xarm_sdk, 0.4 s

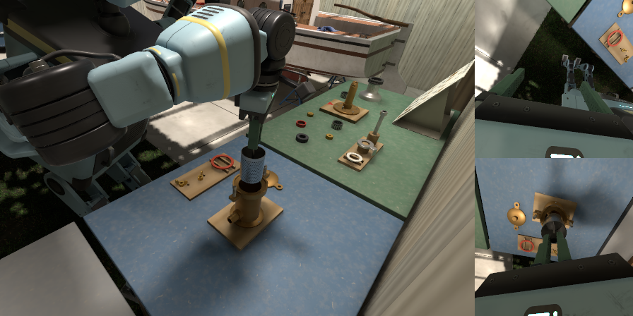R 518 -124 249, 0 0 -100, 0 -100 0, 13. L 253 350 367, 0 0 -100, 0 -100 0, 110. Base. Camera 605 -567 536, -21 77 -60, 95 30 5
right.set_servo_cartesian([518.4, -123.8, 248.8, -180.0, 0.1, 0.1])
right.set_gripper_position(100)
left.set_servo_cartesian([253.0, 350.4, 366.8, 180.0, 0.0, 0.0])
left.set_gripper_position(850)
base.move(0.0, 0.0, 0.0)

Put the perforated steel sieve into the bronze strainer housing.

right.set_servo_cartesian([519.4, -123.5, 236.6, -180.0, 0.1, 0.1])
right.set_gripper_position(0)
left.set_servo_cartesian([253.1, 350.3, 366.7, 180.0, 0.0, 0.0])
base.move(-0.2, -0.1, 0.0)
